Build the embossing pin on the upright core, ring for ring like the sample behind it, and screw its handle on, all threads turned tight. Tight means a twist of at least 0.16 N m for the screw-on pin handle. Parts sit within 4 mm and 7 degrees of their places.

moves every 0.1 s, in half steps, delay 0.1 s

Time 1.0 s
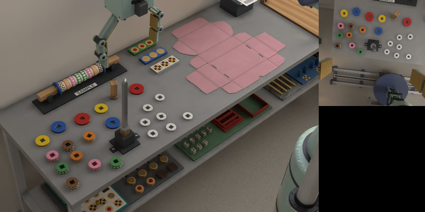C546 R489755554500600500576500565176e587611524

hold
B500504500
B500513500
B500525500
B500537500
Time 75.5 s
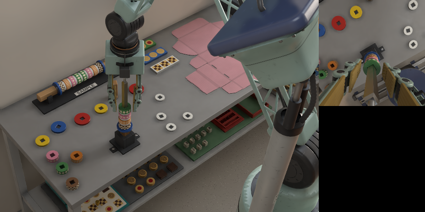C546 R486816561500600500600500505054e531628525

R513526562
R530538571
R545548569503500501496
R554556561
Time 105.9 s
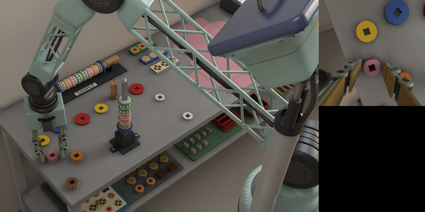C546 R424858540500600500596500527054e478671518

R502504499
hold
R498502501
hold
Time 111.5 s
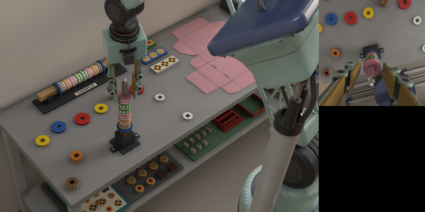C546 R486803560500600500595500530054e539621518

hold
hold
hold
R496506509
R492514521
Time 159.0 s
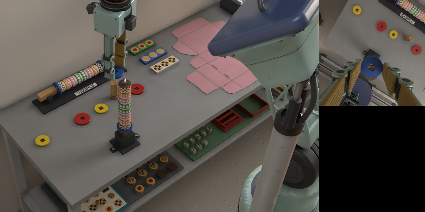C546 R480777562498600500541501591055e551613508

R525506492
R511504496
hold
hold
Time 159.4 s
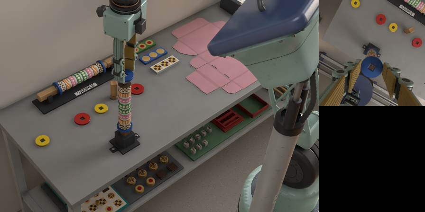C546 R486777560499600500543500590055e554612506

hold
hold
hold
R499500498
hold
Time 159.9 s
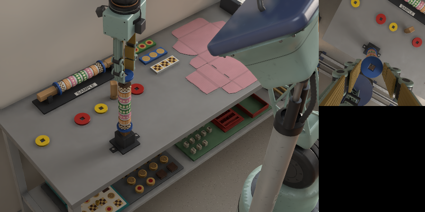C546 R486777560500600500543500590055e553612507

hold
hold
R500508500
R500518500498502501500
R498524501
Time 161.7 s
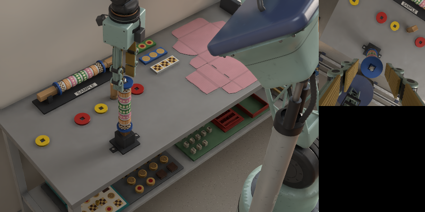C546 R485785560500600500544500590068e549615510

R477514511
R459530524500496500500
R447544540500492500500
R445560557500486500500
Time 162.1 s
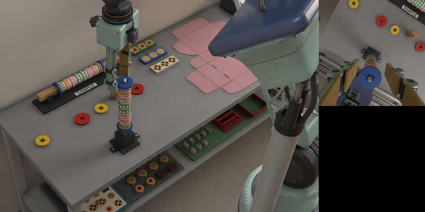C546 R479790564500600500542500591068e544618514

R454566568501478502476
R468568576502472503500
R480570581502468503500
R489570585502468503500
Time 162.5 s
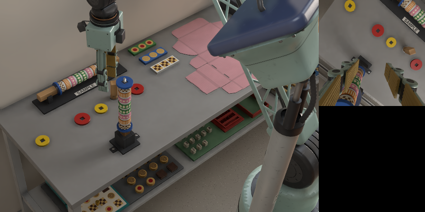C546 R470804579501600498525501597061e530630528

R497568585505466504500
R503566589505466504500
R508566588504466502500
R511566586504470502500
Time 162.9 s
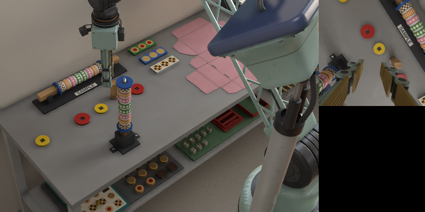C546 R469819598501600498500502600044e523643544

R512562581504472502500
R511552570505478501500
R510540557505484501500
R509526539505490501500
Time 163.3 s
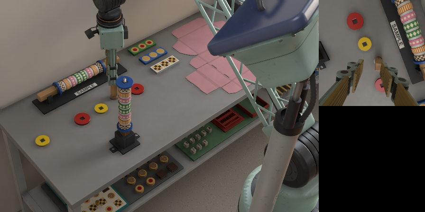C546 R471832614501600498481503598044e521656559

R507516524
R502506511504498502500
hold
hold
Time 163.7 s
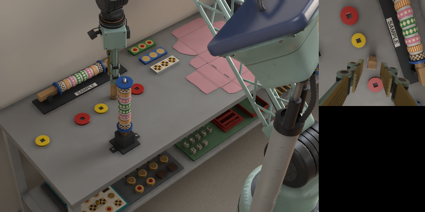C546 R472835619500600499477501597044e521659563

hold
R502512499502502499500
R502526499
R500540500500502500500
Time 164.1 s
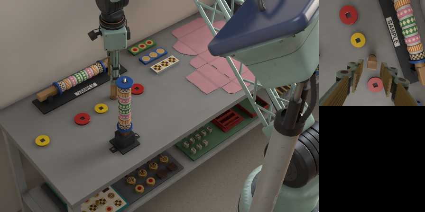C546 R472837619500600500478500597044e521659563

R500542500
R500536500
R500524500
R500514500
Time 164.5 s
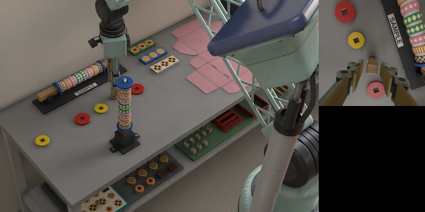C546 R472845619500600500478500598044e518665566

R500510500500500500473
R500504500
R500504500
hold
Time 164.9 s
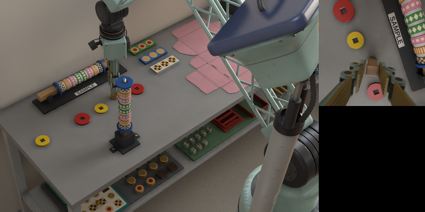C546 R472847619500600500478500598027e517666567

hold
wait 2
R500488500
R500472500
R500446500500498500500
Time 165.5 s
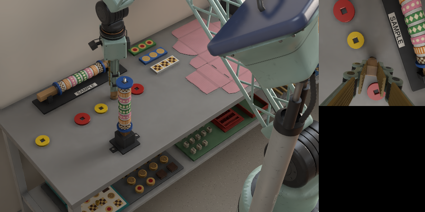C546 R472846619500600500478500598025e518666566

R501426497500496500500
R502408492500490500500
R504400486499486498500
R504398479499486498500
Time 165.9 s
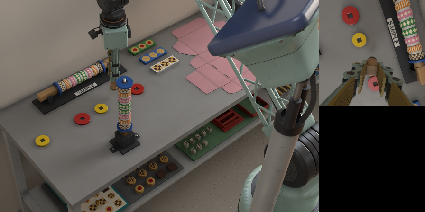C546 R473831618499600501474499597025e523656560

R504400472497484499500
R508402465497482499500
R509406460496482498500
R509408453498480497500
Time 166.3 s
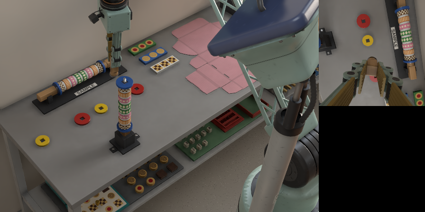C546 R474809612499600501463499593025e531641548

R512410449498480497500
R512414442496480498500
R513418439497480499500
R515424434497482499500
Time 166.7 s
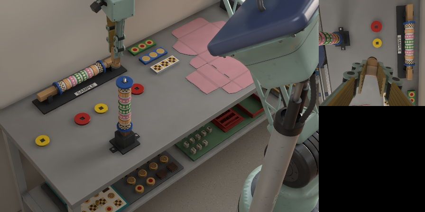C546 R476789601499600501449499586025e539628534

R515428426496484498500
R518434420496484498500
R521442416496486498500
R522456411496490498500
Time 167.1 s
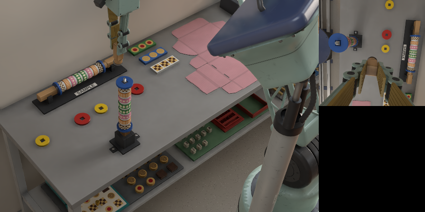C546 R480773585499600502438498579025e549617519

R520468412495494499500
R518482424
R516492440
R508500458
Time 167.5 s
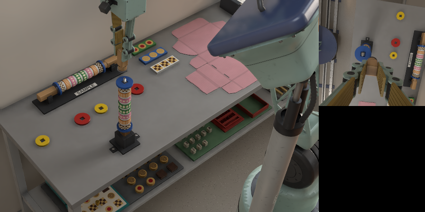C546 R484765567499600502434498576025e558610505

R505502474496500498500
R503502489
hold
hold
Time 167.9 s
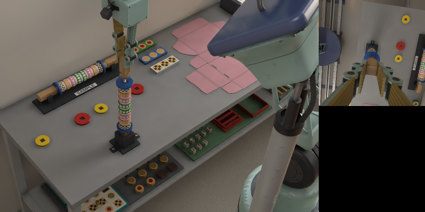C546 R486765560500600500434500575025e559609502

hold
hold
R497504499
R497510499
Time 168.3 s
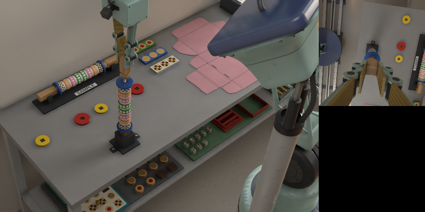C546 R486765560500600500434500575025e559609502

R499512498
R500510500
R500510500
R500510500
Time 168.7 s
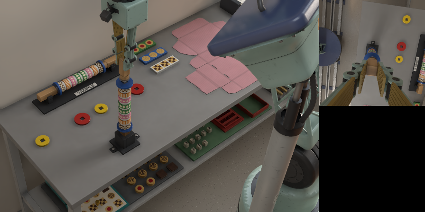C546 R485768560500600500434500575025e558609503

R500510500
R500510500
R500510500
R500500500
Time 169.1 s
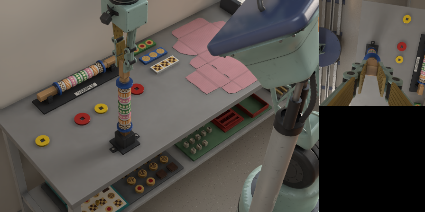C546 R485770560500600500434500575025e557610504

R500500500
hold
hold
hold
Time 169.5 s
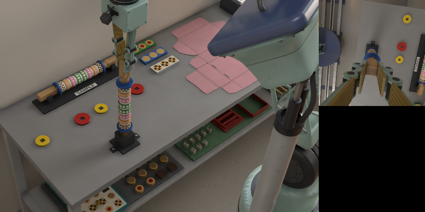C546 R485770560500600500434500575025e557610504

hold
R500500500500534500500
R500502500500568500500
R502502499500578500500
R500502500500578500500
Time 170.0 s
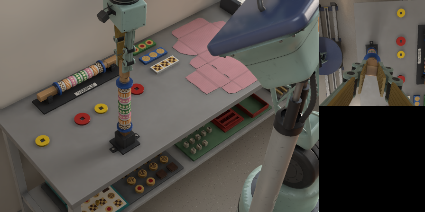C546 R485770560500600500456500590025e557610504

R500502500500580500500
R500502500500580500500
R500502500500580500500
R500502500500580500500
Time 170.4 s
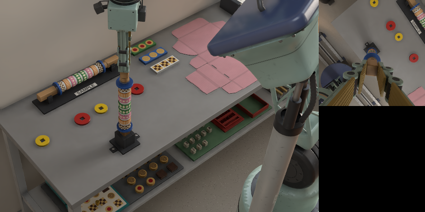C546 R486770560500600500515500599025e557610504

R500502500500578500500
R500502500500578500500
R500502500500580500500
R500502500500580500500
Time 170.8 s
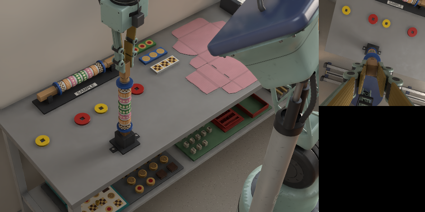C546 R486770560500600500569500572025e557610503

R500502500498580501500
R500502500498580501500
R500502500500578500500
R499502498500578500500
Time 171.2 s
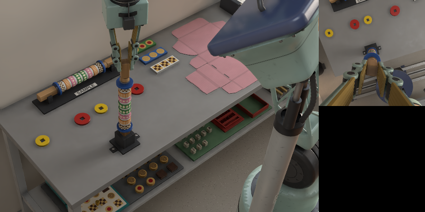C546 R486770560500600500598500519025e557610504

R500502500498580501500
R500502500498580501500
R500502500500580500500
R500502500500578500500
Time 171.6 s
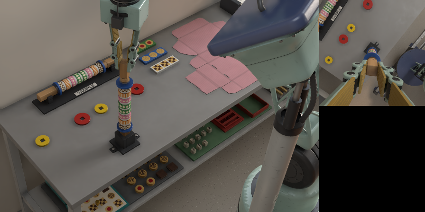C546 R486770560500600500591500459025e557610504

R500502500498578501500
R500502500498580501500
R497502499500580500500
R500502500500578500500
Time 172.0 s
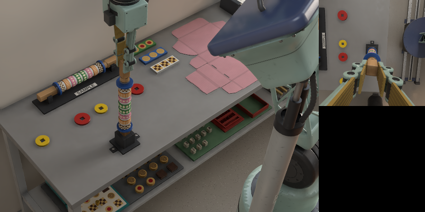C546 R486770560500600500551500414025e557610504

R500502500498578501500
R500502500498580501500
R500502500500580500500
R500502500500562500519
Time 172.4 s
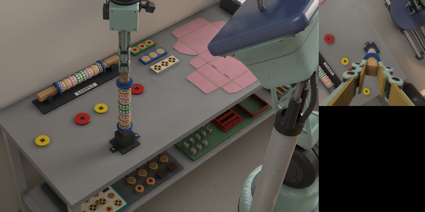C546 R486770560500600500493500400025e557610504

R500502500500528500500
R500502500500506500500
hold
hold
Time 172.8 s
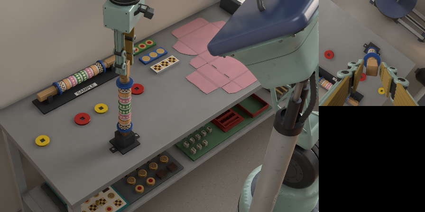C546 R486770560500600500465500406044e557610504

hold
R498500501500482500500
R500500500500450500500
R500500500500428500500
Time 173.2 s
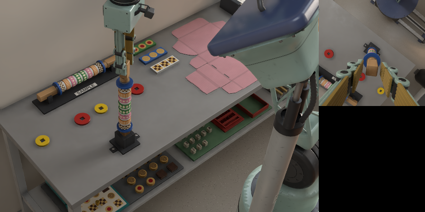C546 R486770560500600500470500405044e557610504

R500500500500422500500
R500500500500422500500
R500500500500422500500
R500500500500422500500
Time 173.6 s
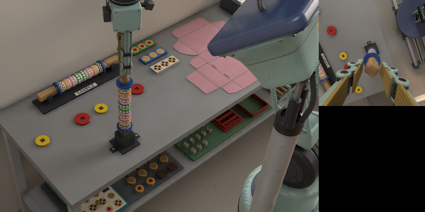C546 R486770560500600500527500404044e557610504

R500500500500422500500
R500500500500422500500
R500500500500422500500
R500500500500422500500
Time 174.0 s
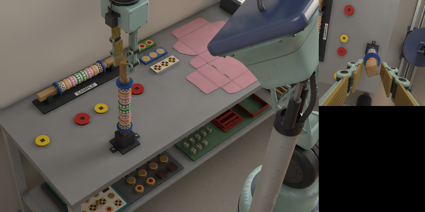C546 R486770560500600500577500436044e557610504

R500500500500422500500
R500500500500422500500
R500500500500422500500
R500500500500422500500
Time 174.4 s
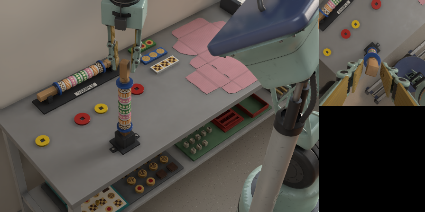C546 R486770560500600500600500491044e557610504

R500500500500422500500
R500500500500422500500
R500500500500422500500
R500500500500422500500
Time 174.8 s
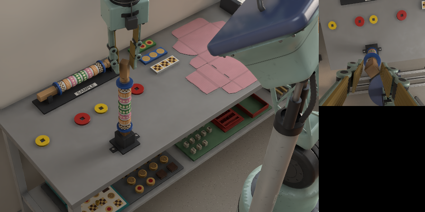C546 R486770560500600500587500549044e557610504

R500500500500422500500
R500500500500422500500
R500500500500422500500
R500502500500422500500
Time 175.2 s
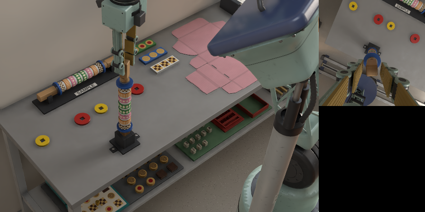C546 R486770560500600500544500590044e557610504

R500500500500422500500
R500500500500422500500
R500500500500422500500
R500500500501422502500
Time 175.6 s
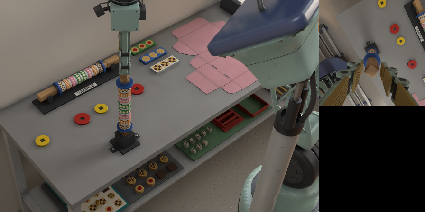C546 R486770560500600499485501599044e557610504

R500500500501424502500
R500500500500422500500
R500500500500422500500
R500498500500422500500
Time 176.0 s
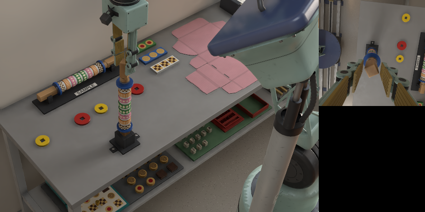C546 R486770560500600500431500573044e557610504

R500498500500434500472
R500500500500466500500
R500502500500492500500
hold
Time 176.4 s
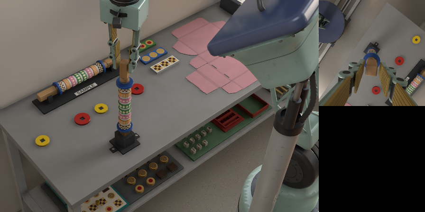C546 R485770560500600499406500535031e557610504

hold
hold
hold
R500500500500534500500
